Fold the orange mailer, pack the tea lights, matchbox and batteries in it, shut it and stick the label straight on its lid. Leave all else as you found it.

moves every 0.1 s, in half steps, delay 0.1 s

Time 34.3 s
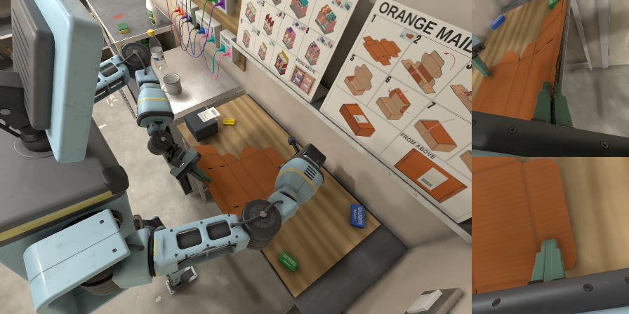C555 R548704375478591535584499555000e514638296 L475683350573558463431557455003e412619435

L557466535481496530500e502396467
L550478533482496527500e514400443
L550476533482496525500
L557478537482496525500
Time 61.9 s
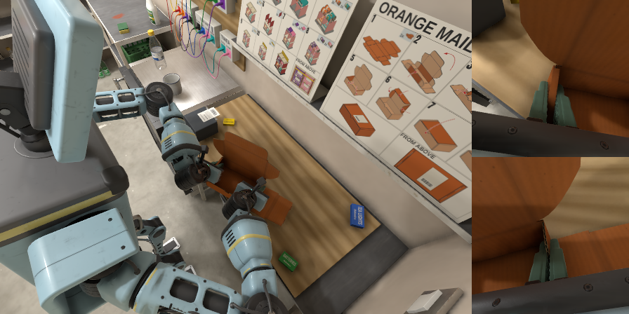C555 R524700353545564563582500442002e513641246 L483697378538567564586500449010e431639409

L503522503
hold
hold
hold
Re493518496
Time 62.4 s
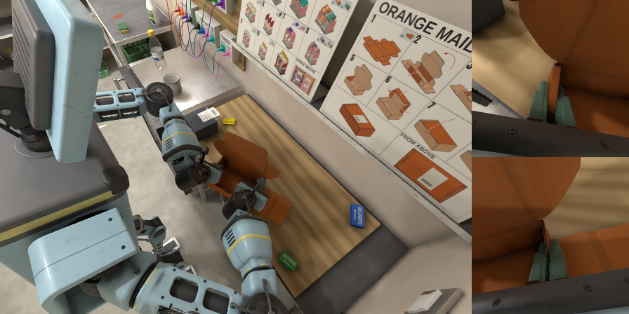C555 R524700353545564563582500442002e513641246 L483699378538567564586500449009e432639409

Re487534491 L502514501
Re484540488
Re485542489
Re483542490
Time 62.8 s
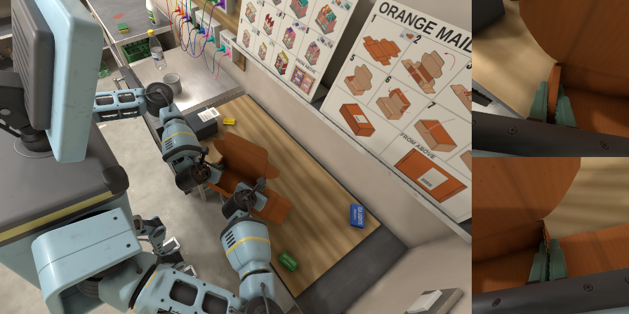C555 R524700353545564563582500442002e511645245 L483699378538567564586500449010e431640409

Re481542490
Re479542491
Re478544493
Re476544494
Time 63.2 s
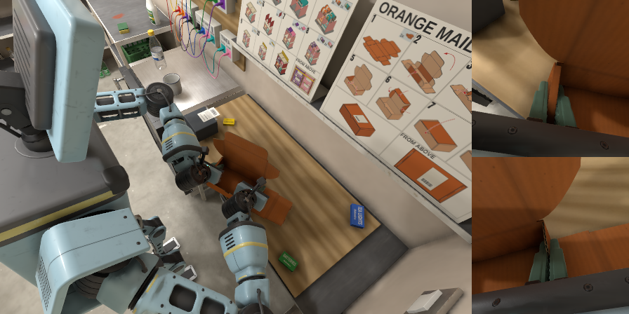C555 R524700353545564563582500442002e508653242 L483699378538567564586500449009e432640409

Re474544494
Re474544496
Re474542496
hold
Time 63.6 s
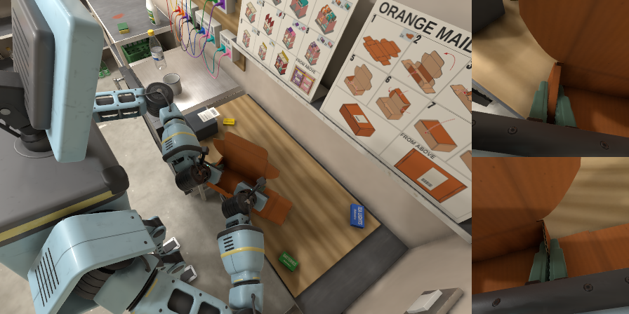C555 R524700353545563563582500442002e504661241 L483699378538567564586500449009e431640409

hold
R501510502502500499506 L502514501
L502520501
L502530501
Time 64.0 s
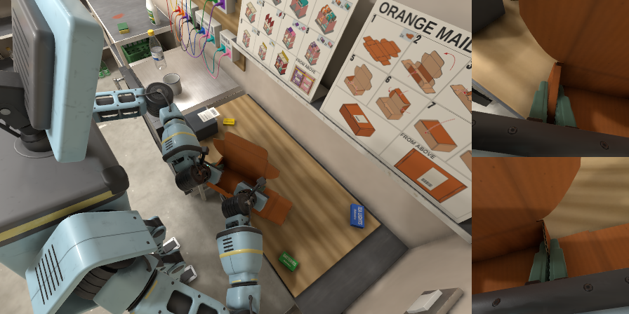C555 R524700353545563563582500442002e502663241 L483699378538567564586500449009e431640409

L502532501
L502532501
hold
L503528503504498499505
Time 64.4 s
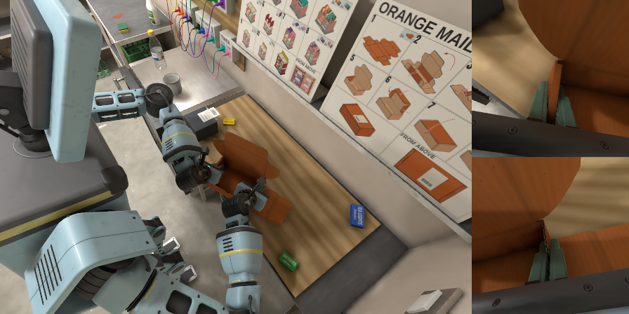C555 R524700353545563563582500442003e502663241 L483700377537568563586500449010e431640409

L503528503
L503528503
R501512502500500500500
hold
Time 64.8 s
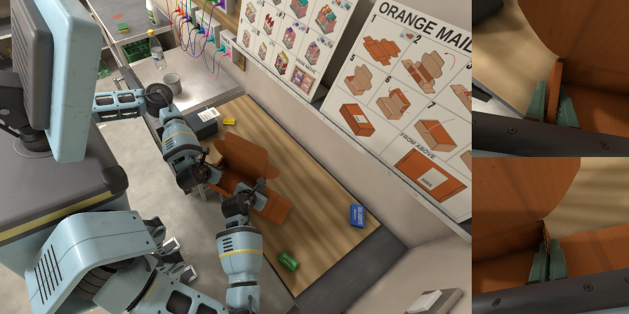C555 R524699353545563563582500442003e502663241 L483701377537570561586500449015e431641409

hold
L503522505
L503512505
R501510502502500499516 L503500505509498496496
L503500505
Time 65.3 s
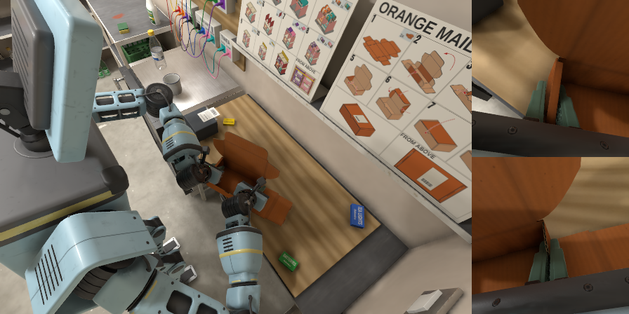C555 R524700353545563563582500442003e502663241 L482701377536570561586500449015e431641410

R501504502500500500520
R499482502 L503504503
R499456504 L502506501503500497497
R502442501 L502506501
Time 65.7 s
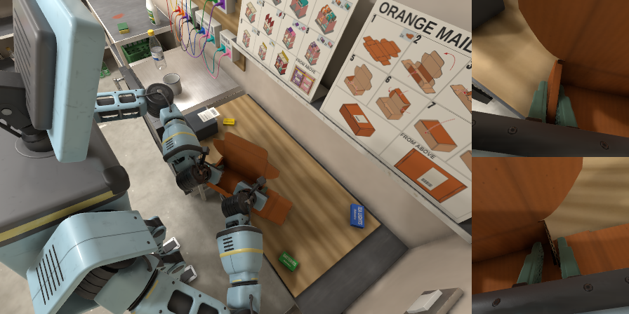C555 R524699353544564563582500442023e502663242 L483700377537568563586500449011e431641409

R508442498
R532450481
R557464466501498502496
R563490463501494518500
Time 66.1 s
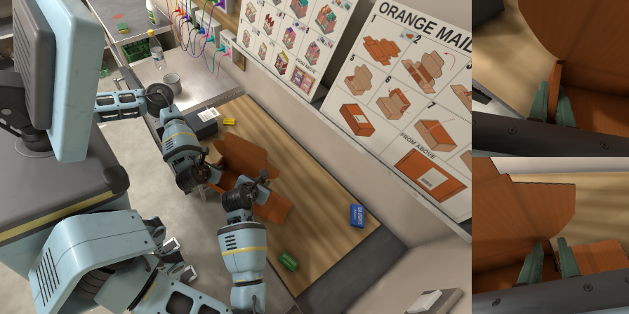C555 R527685352545563563582500442023e505657240 L483700377537568563586500449009e431641409

R559508466498490533496
R555514471498488540500
R547516475499488544496e505494503
R540518477500486548500e503520520
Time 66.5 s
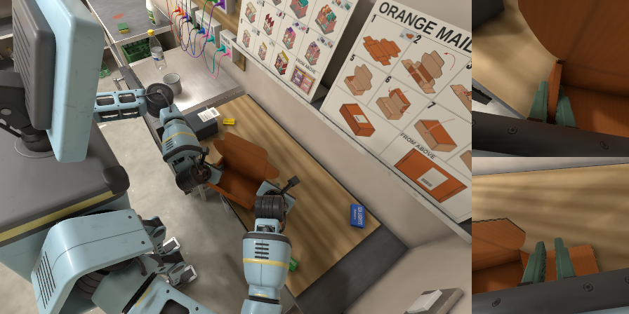C555 R540684344527571565584516448015e506648234 L483700377537568563586500449009e431641409

R534520481500484548497e507530535
R536518480500484548500e513524548
R536520480499484550497
R534516481499486546500
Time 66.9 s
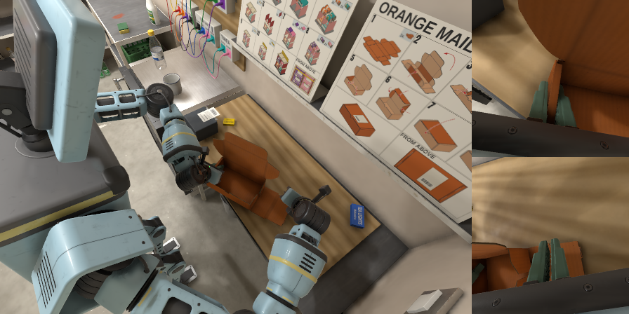C555 R549688339493575566578546457005e508652241 L483700377537568563586500449009e431641409

R529516484499488537500
R529514484498490533500
R520512489498494525500
R509508494499498511500
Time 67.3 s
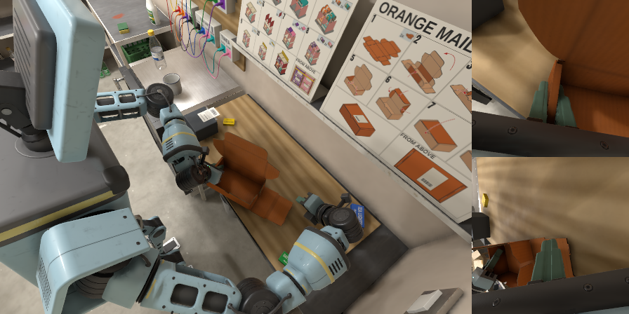C555 R556690336464568564564568464000e512653257 L483700377537568563586500449009e431641409

hold
hold
hold
hold
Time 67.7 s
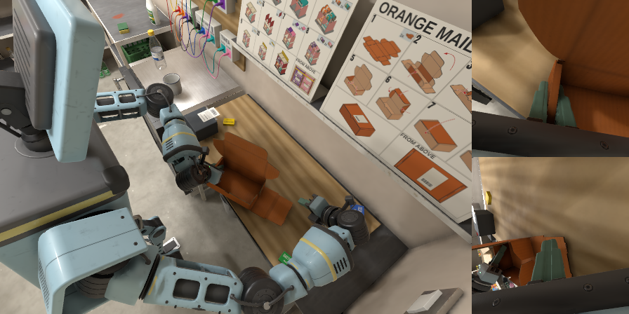C555 R557691335460566563561571465000e513653261 L483700377537568563586500449009e431641409

hold
hold
R502502501
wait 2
R501506498 L502506501503498497495
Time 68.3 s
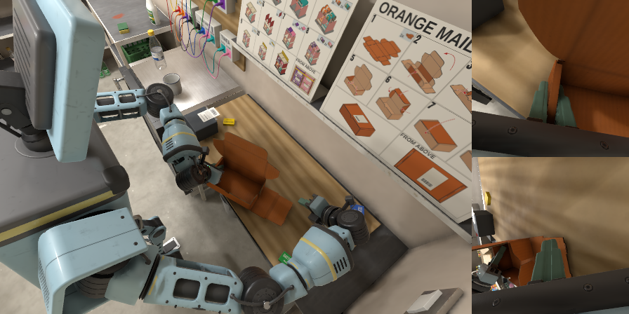C555 R557691335460566563561571464000e513653261 L483700377537568563586500449009e431641409

R497526488500504500500 L501506502500498492495
R491546480500506500500 L501506504495500487495
R487546489 L501506504494500485500
R485534504 L501506502494498485500
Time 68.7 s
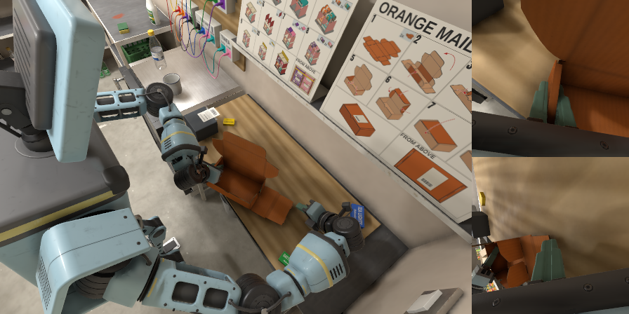C555 R555698332462567564560571463000e511655258 L482700378541568561586494449009e430641410

R476518519 Le497500505
R465506524500502500510 L502506501498500494500
R473486517500504494500
R487470507501508487519 L502506501501500498500
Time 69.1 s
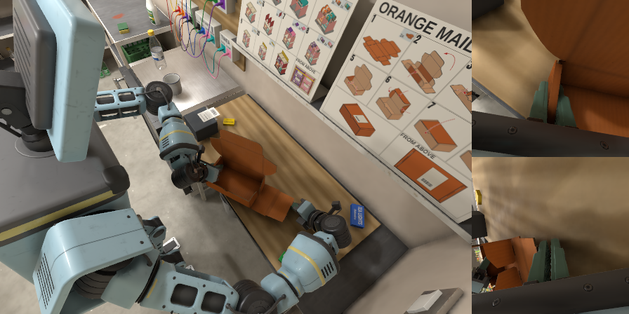C555 R550701336462567564560570462005e509659255 L482700378544567560586489450009e429641412

R495462505503512481500 L504506501504500501500
R495462505505514478505e490480447 L504506501506500507500
R487460512513514488500e486484448 L504508501506498509500
R474464519524516498512 L504506501506498509500
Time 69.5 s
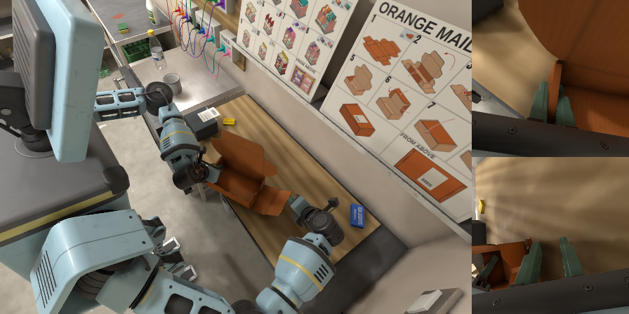C555 R548692337479569570566563458028e507656244 L482700378541567561586494449009e430641411

R466470521526518504500 L502506501506498507500
R463474524525518502516 L502506501505500503500
R461484527525518502500
R461496527523518502514
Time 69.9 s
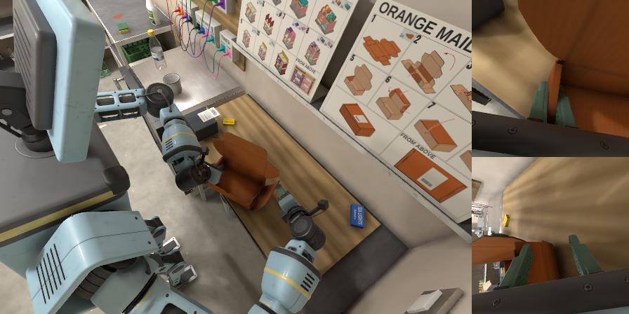C555 R540686342489554584560571463056e503656234 L483700378538567563586499449009e431640409

R463506524515514500500 L502506501502498499500
R463508524508508498500
R461510525
R463512524502500499490
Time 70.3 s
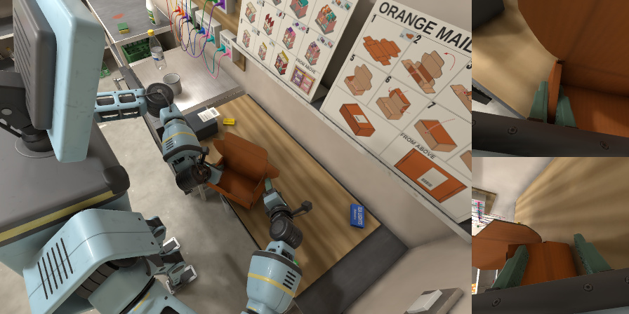C555 R531686347497545589556575464068e499657229 L483700378537568563586500449009e431640409

R466514521
R472512518500500500482 L502506501
R480502511502500506500
R491494506505498511488
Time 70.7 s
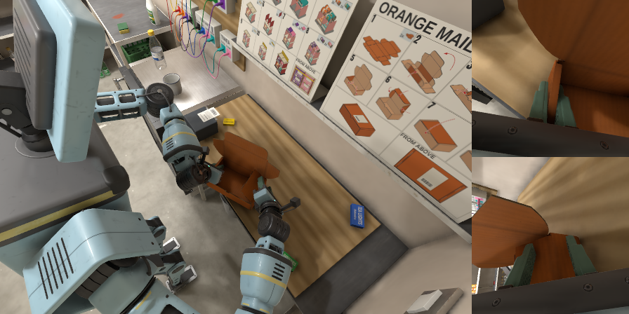C555 R524688351497544590556575465046e498659230 L483700378537568563586500449009e431640409

R500494500501498502500
R502498499491500488500
R500504500480500472500
R499510502475498461497
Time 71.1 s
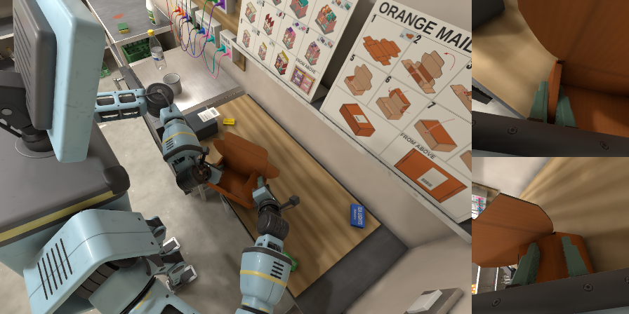C555 R524686352499546589559572463034e499658230 L483700378537568563586500450009e431640409

R499516502472498458500
R499520502472500458497
R500524500472502458500
R502530499473500460500
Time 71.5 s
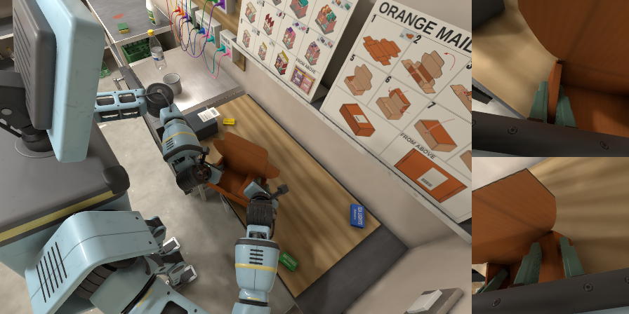C555 R523689352515560578577542453028e501657233 L483700378537568563586500450009e431640409

R499538502473500460500e502526531
R493544504471500460505e499532537
R499538502470500458500e499532537
R508520498473502460495
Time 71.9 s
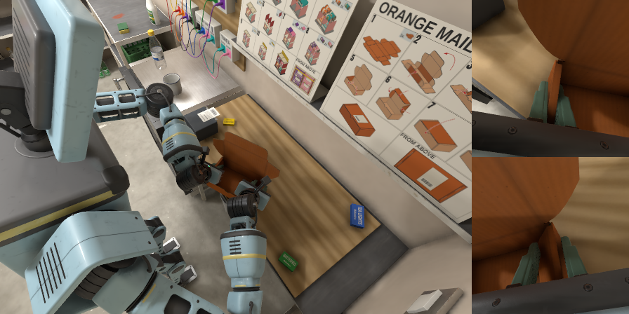C555 R522695353533566568585511448032e501663239 L483700378537568563586500450009e431640409

R511508493483502475500
R509502496494500493494
R509502496498502501500
R509502496499502502490
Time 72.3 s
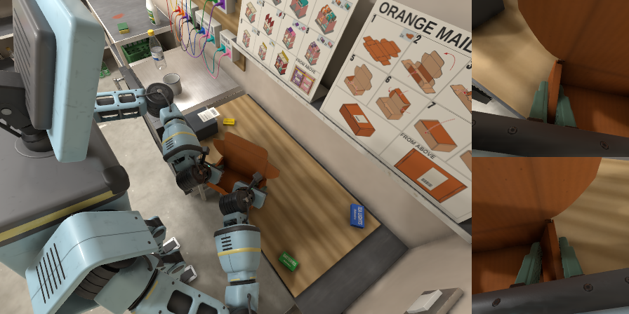C555 R523697352545566560585489448026e501665242 L483700378537568563586500449009e431640409

R511502495501502504500
R509504496502504506490
R509502496500504506500
R507504496500502506493
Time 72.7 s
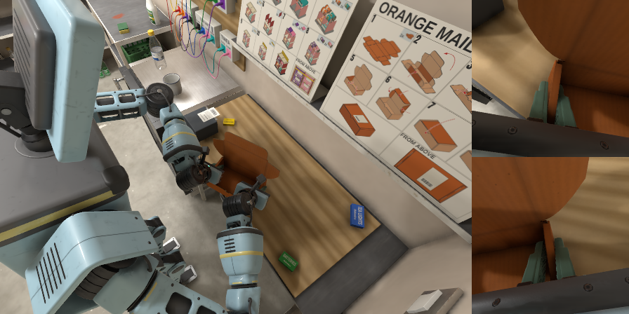C555 R524697352542566563585495448014e501664240 L483700378537568563586500449009e431640409

R506504498501502504500
R502508499501504502500
R502512499501502502500
R502516499
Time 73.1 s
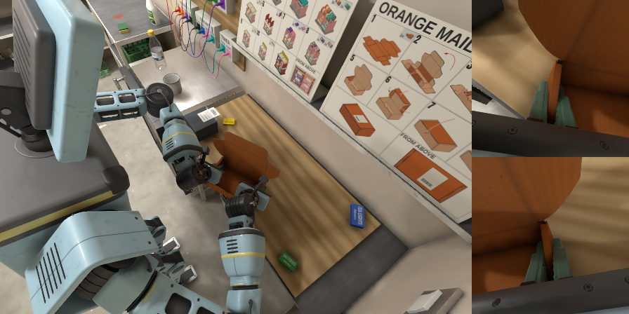C555 R524697351539567564585500448009e501663240 L483700378537568563586500449009e431640409

R502522499
R502526499
R502526499
hold
